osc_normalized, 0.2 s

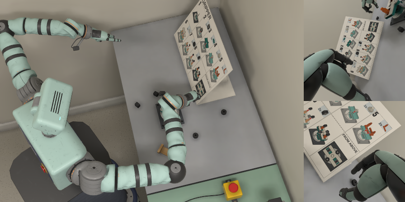R 619 -138 116, 21 0 -98, 97 -9 21, 23, tips 13 13 104, 13 61 105, 5 36 62. L 478 302 223, 45 8 -89, -64 73 -26, 61, tips 13 11 103, 13 -89 104, 5 -37 63. Base. Camera 74 -784 1838, 21 40 -89, 81 -59 -7

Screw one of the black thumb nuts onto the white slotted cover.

[0.213, -0.183, -0.073, -0.047, 0.008, 0.195, 0.44, 0.001, 0.002, -0.003, 0.000, 0.000, -0.002, 0.000, 0.000, 0.000, 0.000, 0.000, 0.000, 0.000, 0.000, 0.000, -0.50, 0.000, 0.000, 0.000, 0.000, 0.000, 0.000, 0.000, 0.000, 0.000, 0.000, 0.000, 0.000]
